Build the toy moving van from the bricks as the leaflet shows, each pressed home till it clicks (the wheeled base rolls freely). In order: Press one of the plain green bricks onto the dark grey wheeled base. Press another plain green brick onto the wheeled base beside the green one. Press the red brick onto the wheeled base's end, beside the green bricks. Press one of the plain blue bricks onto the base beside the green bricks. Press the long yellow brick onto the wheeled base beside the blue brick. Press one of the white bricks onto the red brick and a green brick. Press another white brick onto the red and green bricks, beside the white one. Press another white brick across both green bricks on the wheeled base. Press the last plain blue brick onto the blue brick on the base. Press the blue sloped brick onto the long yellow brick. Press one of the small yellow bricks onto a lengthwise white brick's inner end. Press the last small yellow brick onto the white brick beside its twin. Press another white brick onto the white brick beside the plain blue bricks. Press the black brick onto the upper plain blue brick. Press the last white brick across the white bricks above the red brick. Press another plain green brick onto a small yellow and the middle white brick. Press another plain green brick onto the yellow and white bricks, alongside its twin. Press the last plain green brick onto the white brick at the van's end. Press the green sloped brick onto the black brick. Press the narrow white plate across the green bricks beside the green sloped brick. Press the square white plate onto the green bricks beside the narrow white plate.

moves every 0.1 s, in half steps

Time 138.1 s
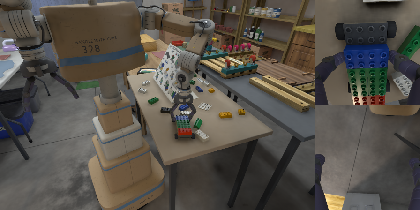C533 R410575377500600500587500549126t500426646i500574647e358487381 L528640432500600499600500500061t500538645i500460646e554543472

L498470501t500508500i500493500
L512456505t500505500i500496500
L535448513501498502500
L564456519
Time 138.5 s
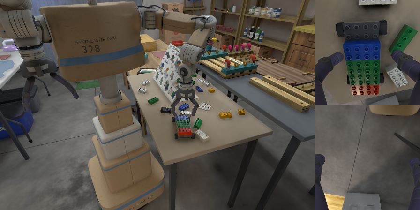C533 R410575377500600500587500549126t500426646i500574647e358487381 L532631433499600499600501500074t500546645i500455646e556538475

L588478526502496499500
L605494530
L608504533500496500500t500500501
L606508532499494498500
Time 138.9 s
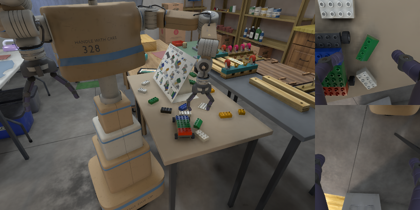C533 R410575377500600500587500549126t500426646i500574647e358487381 L553630439499600500600501503074t500546646i500455646e561536486

L606510532501494497500
L605512530501496497500
L606514529499496498500
L596518528499496498500
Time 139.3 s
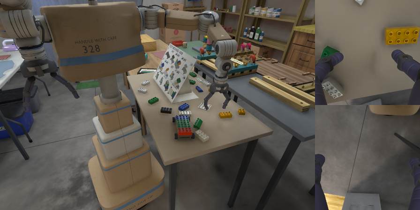C533 R410575377500600500587500549126t500426646i500574647e358487381 L577633446499600500600501507074t500546646i500455646e562537490

L584526526
L561532518501498497500
L531534510
L508524502
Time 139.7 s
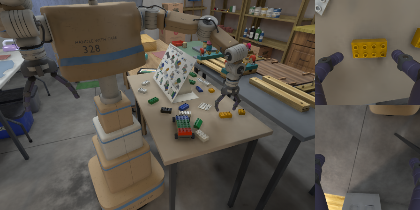C533 R410575377500600500587500549126t500426646i500574647e358487381 L590639450499600500600501508074t500546646i500455646e560542485

hold
hold
hold
L497510499
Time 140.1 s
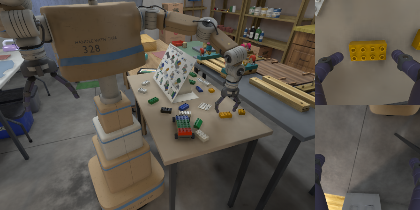C533 R410575377500600500587500549126t500426646i500574647e358487381 L591641450500600500600500508074t500546646i500455646e559543485

L498524497t500496500i500506501
L497524499
L496516500t500496499
L497506502t500496500i500505500
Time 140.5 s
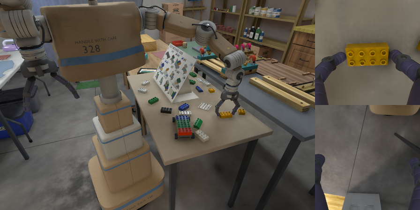C533 R410575377500600500587500549126t500426646i500574647e358487381 L591646449500600500600500508067t500542646i500459647e558547482

L497500502t500495500i500505500
Lt500495500i500505499
L497494502t500499500i500502500
L494482501t500488498i500518496
